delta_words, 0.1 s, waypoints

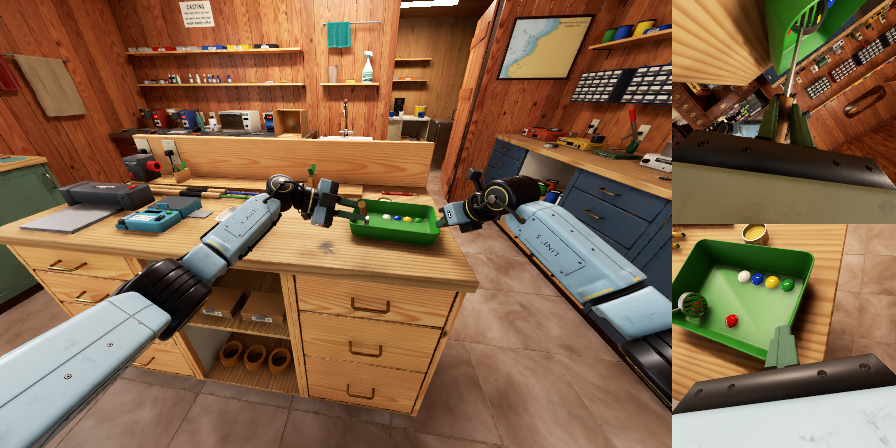R 295 314 545, -19 70 69, 97 1 26, 0. L 65 265 519, 96 27 5, 17 -74 65, 17. Camera 379, 0 50 87, 100 0 0

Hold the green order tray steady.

R down 4 cw 1 open 1 L left 14 away 4 tipaway 0 close 17
